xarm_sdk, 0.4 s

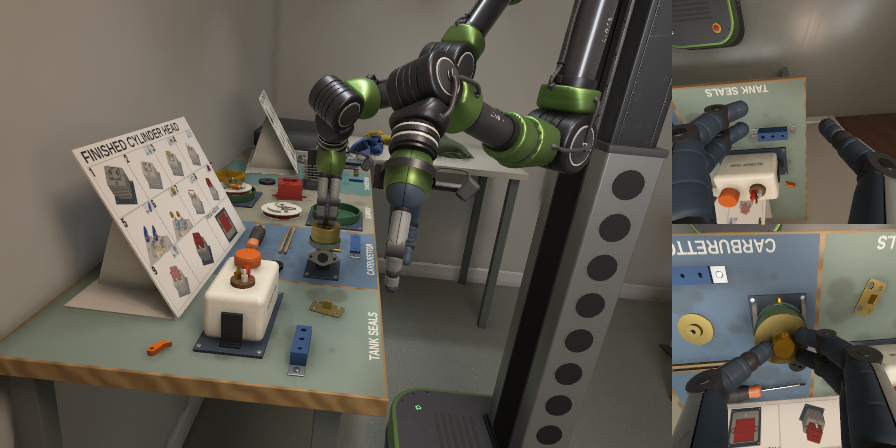R 482 171 121, -1 8 -100, -6 100 8, 20, tips 0 -19 144, 12 19 146, -12 18 146. L 371 502 176, 0 0 -100, 17 99 0, 68, tips 0 43 145, 12 -42 147, -12 -42 147. Base. Camera 443 1057 426, 2 -94 -34, -99 -5 9
right.set_servo_cartesian([481.7, 170.6, 120.8, 175.4, -0.3, -176.7])
right.set_gripper_position(133)
right.move_thumb(0.0, -18.6, 144.4)
right.move_index(11.5, 18.8, 145.8)
right.move_middle(-11.5, 17.7, 145.7)
left.set_servo_cartesian([370.7, 502.1, 176.3, 179.8, -0.1, 170.1])
left.set_gripper_position(461)
left.move_thumb(0.0, 43.2, 145.4)
left.move_index(11.5, -42.4, 146.8)
left.move_middle(-11.5, -42.2, 146.7)
base.move(0.0, 0.0, 0.0)

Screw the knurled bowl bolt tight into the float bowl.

right.set_servo_cartesian([482.5, 171.5, 121.0, 175.8, -0.1, -113.3])
right.set_gripper_position(117)
right.move_thumb(0.0, -16.3, 143.8)
right.move_index(11.5, 18.2, 146.1)
right.move_middle(-11.5, 17.8, 145.7)
left.set_servo_cartesian([370.8, 502.3, 176.2, 179.8, 0.0, 170.1])
left.set_gripper_position(464)
left.move_thumb(0.0, 43.4, 145.4)
left.move_index(11.5, -42.7, 146.8)
left.move_middle(-11.5, -42.6, 146.7)
base.move(0.1, 0.1, 0.0)
